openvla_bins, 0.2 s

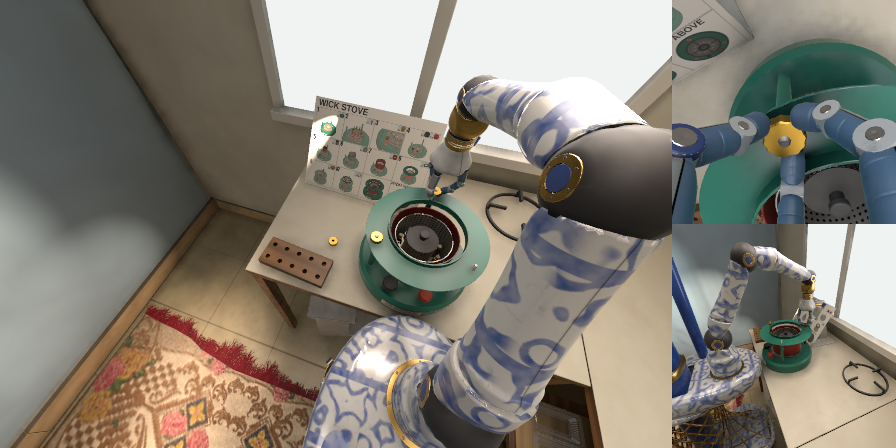R 266 -91 672, 1 56 83, 19 81 -55, 24, tips 0 -19 146, 20 2 146, -13 16 146. Base. Camera 1513, -1 -56 -83

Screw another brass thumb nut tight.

128 127 127 128 128 128 46 128 127 128 130 129 128 126 129 128 128 128 128
